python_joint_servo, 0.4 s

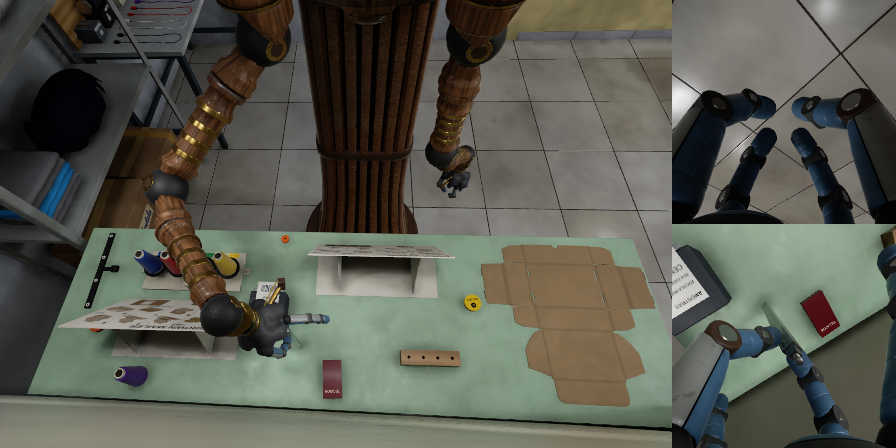R joints 51 58 -81 97 73 -94 25, 668 -198 1008, -7 27 -96, 96 29 1, 14, tips 0 -16 179, 116 0 177, 1 17 178, -116 0 177. L joints 90 -1 51 50 1 -50 -51, -178 442 425, 0 0 -100, 0 -100 0, 30, tips 0 24 178, 25 0 179, 0 -25 179, -25 0 179. Torso joints 474. Base. Camera 840 -4 1975, -46 -7 -89, -6 100 -5
right.servo_j([0.888, 1.007, -1.409, 1.699, 1.273, -1.649, 0.441])
right.gripper.move(0.014)
right.move_thumb(0.000, -0.016, 0.179)
right.move_index(0.116, 0.000, 0.177)
right.move_middle(0.001, 0.017, 0.178)
right.move_ring(-0.116, 0.000, 0.177)
left.servo_j([1.565, -0.012, 0.894, 0.879, 0.011, -0.873, -0.895])
left.gripper.move(0.030)
left.move_thumb(0.000, 0.024, 0.178)
left.move_index(0.025, 0.000, 0.179)
left.move_middle(0.000, -0.025, 0.179)
left.move_ring(-0.025, 0.000, 0.179)
torso.move(0.474)
base.move(0.000, 0.000, 0.000)

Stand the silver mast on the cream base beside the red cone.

right.gripper.move(0.023)
right.move_thumb(0.000, -0.022, 0.179)
right.move_index(0.138, 0.000, 0.165)
right.move_middle(0.001, 0.021, 0.178)
right.move_ring(-0.140, 0.000, 0.162)
left.move_thumb(0.000, 0.025, 0.178)
